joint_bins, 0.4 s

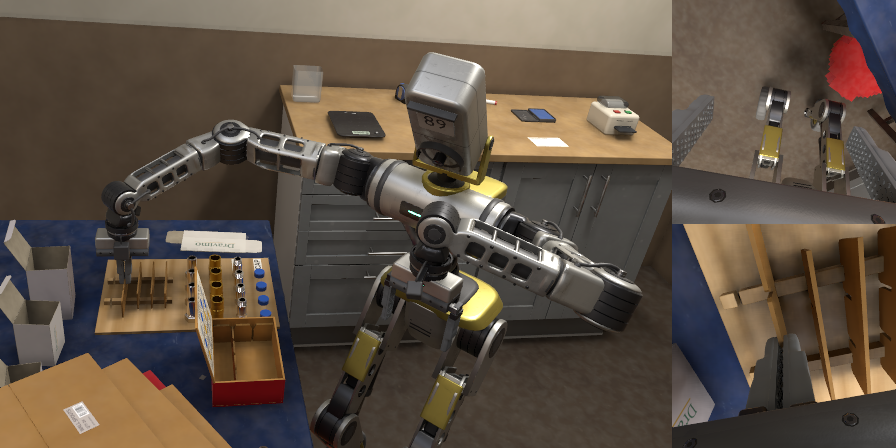R joints 103 68 -122 63 -76 75 -55, 450 -551 53, 0 0 -100, -73 69 0, 2. L joints 111 42 -85 110 -68 102 -109, 376 147 263, 0 0 -100, 0 -100 0, 110. Torso joints 363. Base. Camera 1248 521 995, -72 -47 -50, -59 80 11

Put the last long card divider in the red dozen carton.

144 133 132 136 121 145 133 0 128 128 128 128 128 128 128 255 128 128 128 128
